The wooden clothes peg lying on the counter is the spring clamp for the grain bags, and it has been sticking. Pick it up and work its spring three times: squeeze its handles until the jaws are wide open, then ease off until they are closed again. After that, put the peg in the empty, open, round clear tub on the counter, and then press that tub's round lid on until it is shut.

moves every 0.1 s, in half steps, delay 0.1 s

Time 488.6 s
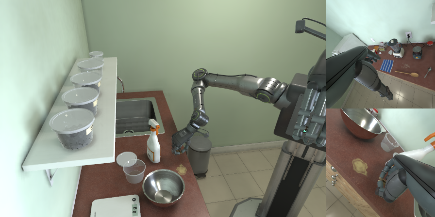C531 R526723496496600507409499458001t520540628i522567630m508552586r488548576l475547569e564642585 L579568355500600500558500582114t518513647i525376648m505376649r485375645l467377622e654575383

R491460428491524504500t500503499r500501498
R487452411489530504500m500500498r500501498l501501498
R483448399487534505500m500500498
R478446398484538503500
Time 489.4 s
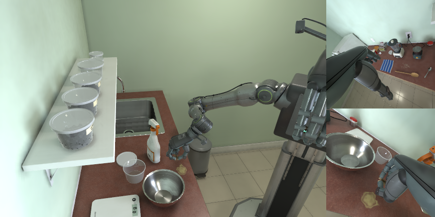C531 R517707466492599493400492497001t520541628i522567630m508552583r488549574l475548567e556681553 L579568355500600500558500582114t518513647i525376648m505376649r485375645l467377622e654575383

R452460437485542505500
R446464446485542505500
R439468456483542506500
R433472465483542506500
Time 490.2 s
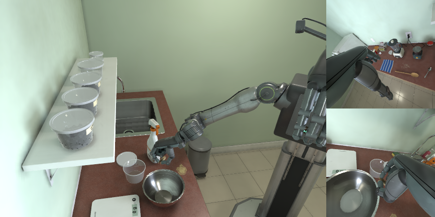C531 R495698451482596480411492544001t520541628i522567630m508552583r488549574l475548567e550687525 L579568355500600500558500582114t518513647i525376648m505376649r485375645l467377622e653575383

R407492514483542506500
R401496523483542506500
R395500533485542507500
R394502541485542507500
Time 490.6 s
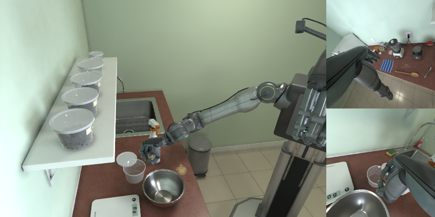C531 R476698454473593475427497568001t520541628i522567630m508552583r488549574l475548567e546682520 L579568355500600500558500582114t518513647i525376648m505376649r485375645l467377622e653575383

R408504540487534507500
R432502535489526504500
R462500522
R484496514
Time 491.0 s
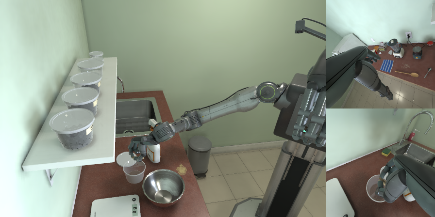C531 R463699459468591475439500579001t520541628i522567630m508552583r488549574l475548567e543679519 L579568355500600500558500582114t518513647i525376648m505376649r485375645l467377622e653575383

hold
R503496503500502502500
R502498502
hold
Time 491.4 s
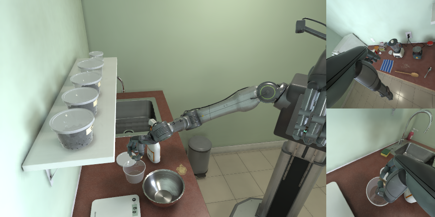C531 R461698460466591475440500580001t520541628i522567630m508552583r488549574l475548567e543678519 L579568355500600500558500582114t518513647i525376648m505376649r485375645l467377622e654575383

R502502502500500502500
R502518502
R504538501
R504554499
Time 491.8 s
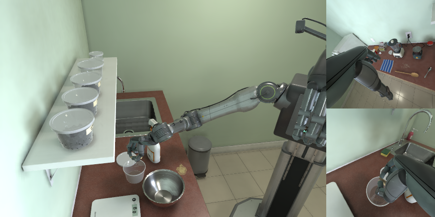C531 R461701460466591475440500580001t520541628i522567630m508552583r488549574l475548567e544680519 L579568355500600500558500582114t518513647i525376648m505376649r485375645l467377622e654575383

R502560500
R502562500
R502558500
R504550499
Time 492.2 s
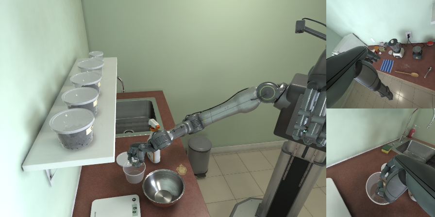C531 R461711460466591475440500580001t520541628i522567630m508552583r488549574l475548567e547684518 L579568355500600500558500582114t518513647i525376648m505376649r485375645l467377622e654575383

R504538501
R504522501
hold
hold
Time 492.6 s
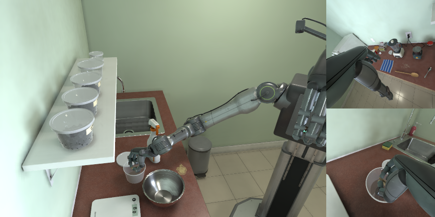C531 R461718460466591475440500580001t520541628i522567630m508552583r488549574l475548567e549688517 L579568355500600500558500582114t518513647i525376648m505376649r485375645l467377622e654575383

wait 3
Rt500501499i500499499
Rt501500500i500499500
Rt500499500i500501500
hold
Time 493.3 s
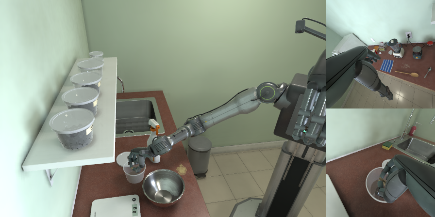C531 R461718460466591475440500580002t520540628i522567630m508552583r488549574l475548567e549688517 L579568355500600500558500582114t518513647i525376648m505376649r485375645l467377622e654575383

Rt500499500i500501500
Rt500498500i500502500
Rt500496500i499506500m500500501r500500501l500500501
Rt500498500m500500503r500500502l500500502
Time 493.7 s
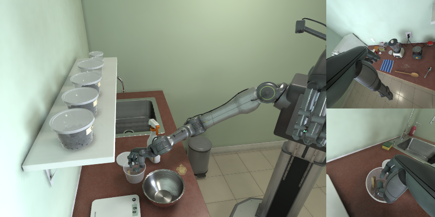C531 R461718460466591475440500580004t520539628i522569630m508552583r488549574l475548567e549688517 L579568355500600500558500582114t518513647i525376648m505376649r485375645l467377622e654575383

Rr500500502
Rt501501500m499500503r500500502l500500502
R502488502i500500499m499500503r500500502l500499502
R502470502
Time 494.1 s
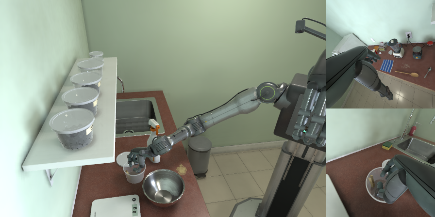C531 R461718460466591475440500580008t521537628i521574630m507552587r488549577l475547569e549688517 L579568355500600500558500582114t518513647i525376648m505376649r485375645l467377622e654575383

R502444502r500499502
R504420501l500500501
R504412501
R504418501
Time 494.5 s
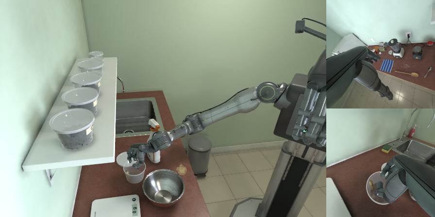C531 R461709460465590475440500580008t521537628i521574630m507551588r488548579l474547571e547685518 L579568355500600500558500582114t518513647i525376648m505376649r485375645l467377622e654575383

R504440499
R502464500
hold
R502494502
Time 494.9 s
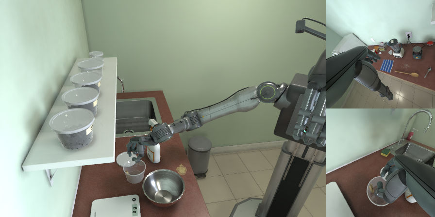C531 R461699460466590475440500580008t521537628i521574630m507551588r488548579l474547571e544679519 L579568355500600500558500582114t518513647i525376648m505376649r485375645l467377622e654575383

hold
hold
R486520493505498493500t500503499i501497500
R468546482511496485500t500505499i501495500
R456568477514494481500t500504500
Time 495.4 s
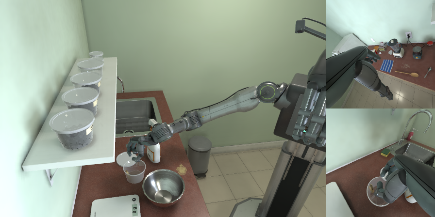C531 R460700460466591475440500580007t521538628i521574630m507551588r488548579l474547571e543679518 L579568355500600500558500582114t518513647i525376648m505376649r485375645l467377622e653575383

R459574478517494482500t500503500i500495500
R472564485512496487500t500502500i500496500
R488550492t500503500
R500532498t500499499
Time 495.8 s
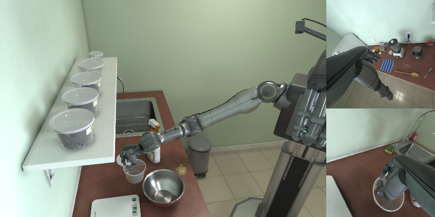C531 R453714456479596483437500578000t521543628i522568630m507552588r488548579l474547571e543680504 L579568355500600500558500582114t518513647i525376648m505376649r485375645l467377622e653575383

R505520503t500504498i501495498m500500499r500500498l501500498
R507510505t500502500i500499500m500500501r499500500l501500500
R511508506t500502499i500498499m500501500r500500499l500500499
R519506510t499499502i499503502m500500501r500500501l500500501
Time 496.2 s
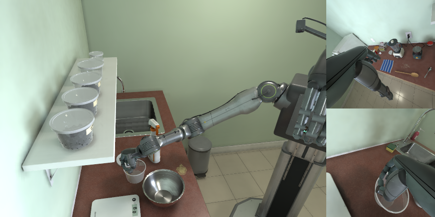C531 R453717457478596483437500578000t521546626i523564628m507551587r488548578l475547570e544681504 L579567355500600500558500582114t518513647i525376648m505376649r485375645l467377622e653575383

R528504518
R536504523t499497504i499503502m500500501
R540502526t499496504
R538488525i500500499
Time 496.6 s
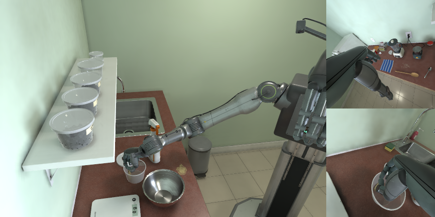C531 R457717459478596483437499578000t521548626i522567630m507551588r488548579l475547571e545683508 L579568355500600500558500582114t518513647i525376648m505376649r485375645l467377622e653575383

R531468520t498495504
R521436512500500500500t499496503
R516410507t500500499
R511404504t501502498
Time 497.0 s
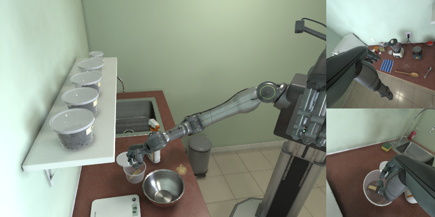C531 R462711462478596483437499578000t520543630i522567629m507552588r488548579l475547571e544681515 L579568355500600500558500582114t518513647i525376648m505376649r485375645l467377622e654575383

R507414503i500500501
R504444501
R502470502
hold
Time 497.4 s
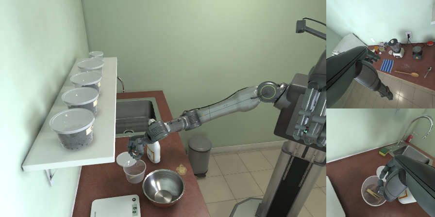C531 R463698462478596483437499578000t521545628i522567630m507552588r488548579l475547571e541675516 L579568355500600500558500582114t518513647i525376648m505376649r485375645l467377622e654575383

hold
hold
hold
Rt500493506i498512505m500501505r500500501
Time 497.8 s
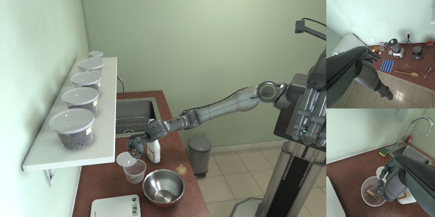C531 R462698463478596483437500578000t521545628i522567630m507552588r488548579l475547571e541675516 L579568355500600500558500582114t518513647i525376648m505376649r485375645l467377622e653575383

Rt499467518i497533509m498514526r499503518l501498508
Rt498433512i496566503m496554545r496529547l499507534
Rt497428494i500568492m496585534r494576550l493547552
Rt495448481i506543490m500579510r495602520l488596524
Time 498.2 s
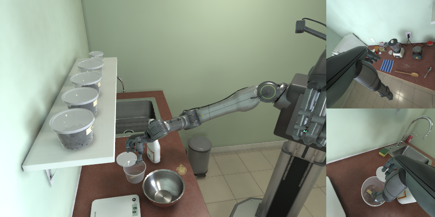C531 R462698463478596483437500578114t519482644i518631636m503603635r484578628l473556609e541675516 L579568355500600500558500582114t518513647i525376648m505376649r485375645l467377622e654575383

Rt497475483i507523489m502546494r501576495l489591491
Rt501492492m501521493l495549478
Rt502496496m500510495r502509494l500513488
Rm500506497l501505495
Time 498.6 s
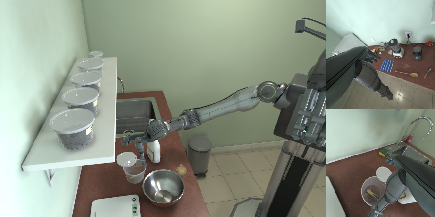C531 R462698463478596483437500578114t517458627i525653626m505651628r485653623l463645604e541675516 L579568355500600500558500582114t518513647i525376648m505376649r485375645l467377622e654575383

R502494502500498500500t500502500i500498502m500498502r500498502l501501499
R499484506500490502500t500506504i500494506m500493507r500493507l502496504
R497468513502480502500t500508508i500491508m500490509r500490510l502493508
R496454519505468503500t500510509i500490509m500490509r500489510l502492508
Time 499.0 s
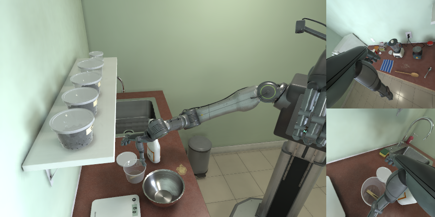C531 R462697463478596483435499576114t518460628i525650630m505649631r485650627l465643606e541674517 L579568355500600500558500582114t518513647i525376648m505376649r485375645l467377622e654575383

R495444524507460503500t500511509i500489509m500489509r500489509l501494506
R495442526509454502500t500511507i500489509m500489509r500489508l500495505
R493442526509452502500i500495504m500495504r500494504l500495504
R493446524509452504500t500504502i500495503m500496502r500496503l500495504
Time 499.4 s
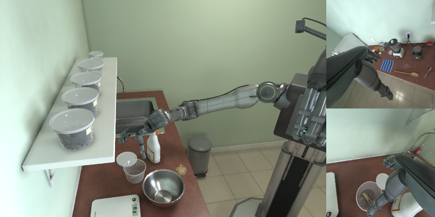C531 R461687467482597482417495555114t518475640i525636642m505635644r485636639l466634615e539664531 L579568355500600500558500582114t518513647i525376648m505376649r485375645l467377622e654575383

R493450524507454505500t500502502i500497502l500497502
R493454524507454503500t500502501i500499500m500499500
R493456526507454503500t500502500i500494502m500497501
R493462526507454503500t500496497i500499500m500500501
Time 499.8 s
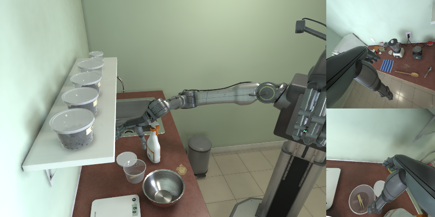C531 R459680471485597483405491530114t518478642i525633643m505633644r485634640l466631617e539652543 L579568355500600500558500582114t518513647i525376648m505376649r485375645l467377622e654575383

R495466526509454504500t501500500i500502499m500501500
R495470526507454505500t500508503i500499500m500499500
R493472526507454503500t500517505i500494502m500496500
R493476526507454503500t500519505i500491503m500495501
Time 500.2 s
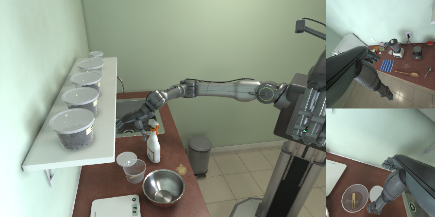C531 R458675475488598484401488501114t518485644i525630644m505631644r485634640l466631617e540639554 L579568355500600500558500582114t518513647i525376648m505376649r485375645l467377622e654575383

R493480526507454503500t500493498i500505499m500502500
R493484524507454505500t500493498i500505498m500502500
R493488526507454503500t500487496i500505498m500503499
R493492526507456503500i500501500
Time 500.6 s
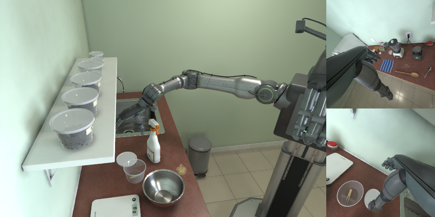C531 R456673479491599486404488477114t518484643i525632643m505632645r485634640l466631617e542631559 L579568355500600500558500582114t518513647i525376648m505376649r485375645l467377622e654575383

R493494524507458503500m500501500
R494498522507460505500
R494500522507462505500
R496502521505464503500
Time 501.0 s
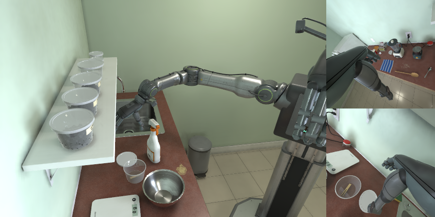C531 R454673483493599489415488450114t518479642i525633643m505633644r485634640l466631617e543626562 L579568355500600500558500582114t518513647i525376648m505376649r485375645l467377622e654575383

R496504521505464503500
R496508521505464503500
R496510519507464503500
R496512519507464503500
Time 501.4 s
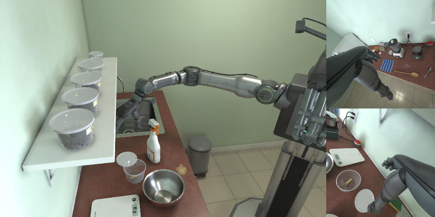C531 R453674486493599490428489432114t518479642i525633643m505633644r485634640l466631617e543628561 L579568355500600500558500582114t518513647i525376648m505376649r485375645l467377622e654575383

R496516521507464503500
R494520522507462503500
R495522524509462504500
R495526524509460504500
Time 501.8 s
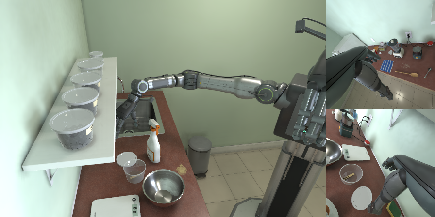C531 R451678490494600493445491417114t518479642i525633643m505633644r485634640l466631617e541633557 L579568355500600500558500582114t518513647i525376648m505376649r485375645l467377622e654575383

R495528524509458504500
R494532522509458502500
R494536522509458502500
R496540521509458502500
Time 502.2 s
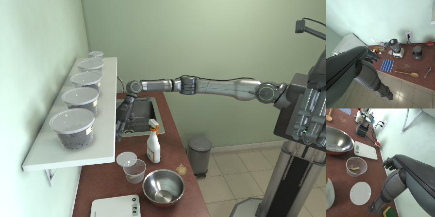C531 R450683494493600496465494407114t518479642i525633643m505633644r485634640l466631617e539637551 L579568355500600500558500582114t518513647i525376648m505376649r485375645l467377622e654575383

R498540521507460503500
R501532514507468503500
R504522509505476503500
R507510505504486501500
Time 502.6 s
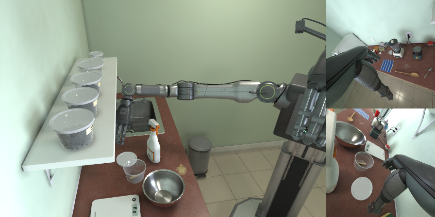C531 R448691497493600498488497401114t518479642i525633643m505633644r485634640l466631617e534642538 L579568355500600500558500582114t518513647i525376648m505376649r485375645l467377622e654575383

hold
hold
hold
hold
R506498501
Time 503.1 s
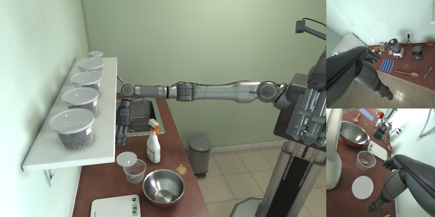C531 R448691497493600499491498400114t518479642i525633643m505633644r485634640l466631617e533641536 L579568355500600500558500582114t518513647i525376648m505376649r485375645l467377622e654575383

hold
R510498500
hold
hold
hold
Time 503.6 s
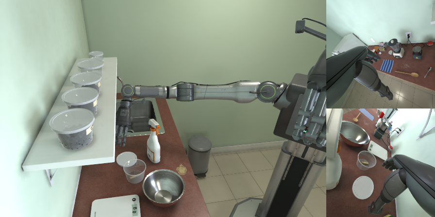C531 R449692497493600499491499400114t518479642i525633643m505633644r485634640l466631617e534642537 L579568355500600500558500582114t518513647i525376648m505376649r485375645l467377622e654575383

hold
R506498501 L506500501
R506506501e497510486 L506510501e497506505
R506522501e497524486 L506524501e497522505
R506540501e497542486 L506542501e497542503
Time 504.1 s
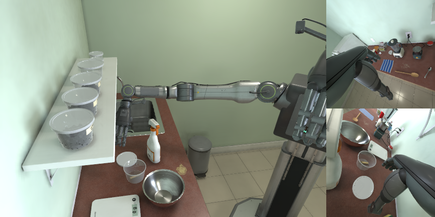C531 R449692497493600499491499400114t518479642i525633643m505633644r485634640l466631617e534642537 L579568355500600500558500582114t518513647i525376648m505376649r485375645l467377622e654576383

R506556501e497554484 L504558501e494558501
R506558501e497556484 L504560501e494560501
R506550501e497552484 L504554501e497550505
R506544501e497550486 L507548503e499544506
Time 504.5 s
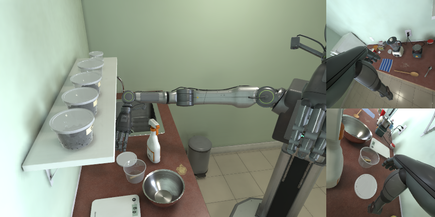C531 R449703497493600499491498400114t518479642i525633643m505633644r485634640l466631617e534652536 L579579355500600500558500582114t518513647i525376648m505376649r485375645l467377622e653588381

R507544503e495550487 L507546503e500544508
R507542503e495550487 L507544503e500542508
R506544501e495550485 L504546501e500542508
R506542501e495548485 L504544501e500540508
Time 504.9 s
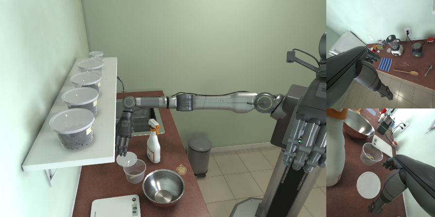C531 R449711497493600499491498400114t518479642i525633643m505633644r485634640l466631617e534661536 L579587355500600500558500582114t518513647i525376648m505376649r485375645l467377622e653596382

R506534501e495544487 L506536501e503530512
Re495530487 L506520501e503512514
hold
hold
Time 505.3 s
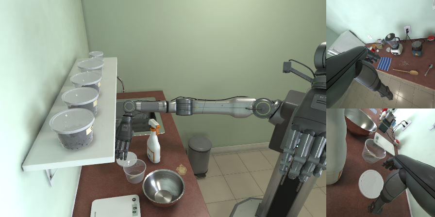C531 R449716497493600499491499400114t518479642i525633643m505633644r485634640l466631617e534666537 L579592355500600500558500582114t518513647i525376648m505376649r485375645l467377622e654600383

L507498503
hold
hold
R503520495
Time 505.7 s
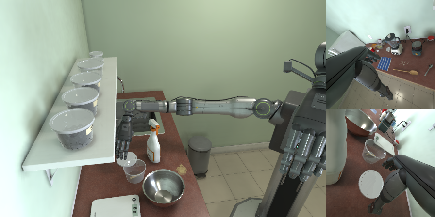C531 R449716497493600499491499400114t518479642i525633643m505633644r485634640l466631617e534666537 L579592355500600500558500582114t518513647i525376648m505376649r485375645l467377622e653600383

R504540489
R504558483
R504560483
R506552489
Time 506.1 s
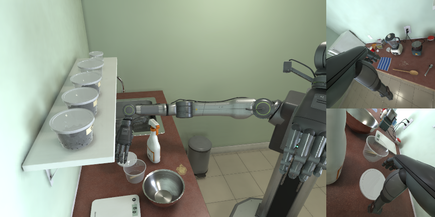C531 R449725495493600499491498400114t518479642i525633643m505633644r485634640l466631617e534670533 L579592355500600500558500582114t518513647i525376648m505376649r485375645l467377622e653600383

R505538495
R506526501
R506516501
R506508501
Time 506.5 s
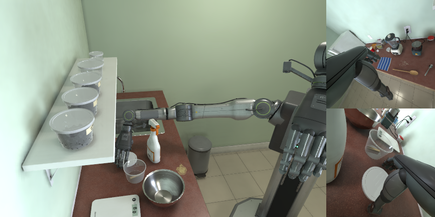C531 R449731494493600499491498400114t518479642i525633643m505633644r485634640l466631617e534673531 L579592355500600500558500582114t518513647i525376648m505376649r485375645l467377622e653600383

hold
hold
hold
hold
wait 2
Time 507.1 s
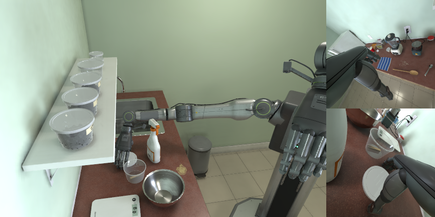C531 R448732494493600499491499400114t518479642i525633643m505633644r485634640l466631617e534673530 L579592355500600500558500582114t518513647i525376648m505376649r485375645l467377622e653600383

R506494501
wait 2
Rt500502502i500496502m500497502r500495502l500496503
Rt500506504i500492504m500493504r500492504l500493505
Rt500509505i500490505m500490504r500489504l500491506
Rt500511505i500489504m500488503r500490502l500492505
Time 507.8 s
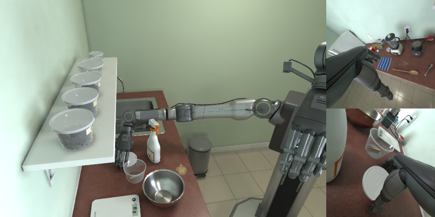C531 R448731494493600499491498400114t518482644i525627646m505630647r485628643l466626620e534673530 L579592355500600500558500582114t518513647i525376648m505376649r485375645l467377622e653600383

Rt500510503i500496502m500495502r500497501l500497502
Rt500501501i500498501m500497501r500497500
Rt501499500m500496501l500499500
Rt501502500i500495501m500497500r500494500l501496502
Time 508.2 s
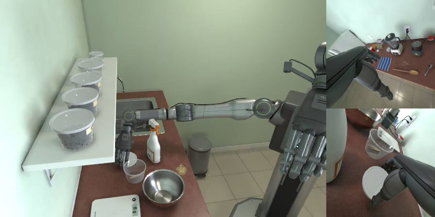C531 R448731494492600499491498400114t517488647i525624649m505623649r485622645l466621623e534673530 L579592355500600500558500582114t518513647i525376648m505376649r485375645l467377622e653600383

Rt501509502i500494501
Rt500510503
Rt500511504i500494501m500496501r500498500l500497501
hold
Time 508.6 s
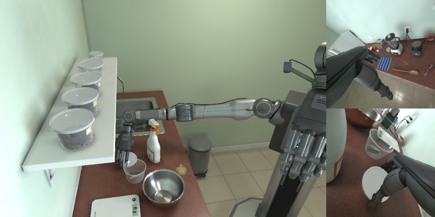C531 R448731494492600499491498400114t517487647i525622649m505622649r485616644l467617625e534673530 L579592355500600500558500582114t518513647i525376648m505376649r485375645l467377622e653600383

hold
R506500501
R507498503
R507496503
hold
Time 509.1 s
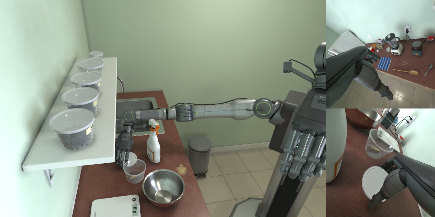C531 R448730494492600499491498400114t517488647i525621649m505622649r485615644l467615626e534673531 L579592355500600500558500582114t518513647i525376648m505376649r485375645l467377622e653600383

R508494500
R508490500
R506486501
R506480501
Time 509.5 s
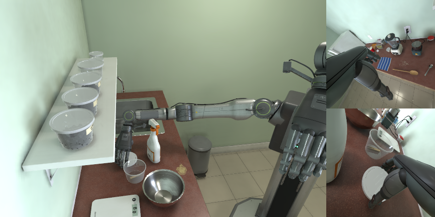C531 R449730494493600499491498400114t517488647i525621649m505621649r485615644l467615626e534673531 L579592355500600500558500582114t518513647i525376648m505376649r485375645l467377622e653600383

R506468501
R506454501
R507442503
R507438503
